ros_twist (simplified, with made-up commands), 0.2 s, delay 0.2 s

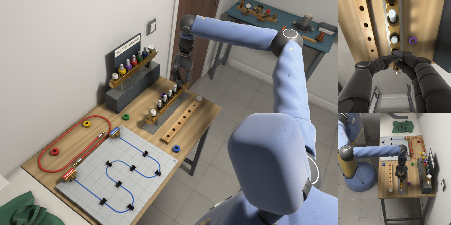R 790 -539 165, -1 -1 -100, 99 10 -1, 0, tips 0 -13 176, 15 6 176, -15 11 178. Camera 85 301 1118, 45 -49 -75, -67 -74 9

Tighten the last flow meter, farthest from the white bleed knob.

twist: {linear: {x: 0.003, y: 0.003, z: 0.000}, angular: {x: 0.00, y: 0.01, z: -1.82}}
gripper: {position: 0.000}
thumb: {thumb_x: 0.000, thumb_y: 0.000, thumb_z: 0.000}
index: {index_x: 0.000, index_y: 0.000, index_z: 0.000}
middle: {middle_x: 0.000, middle_y: 0.000, middle_z: 0.000}
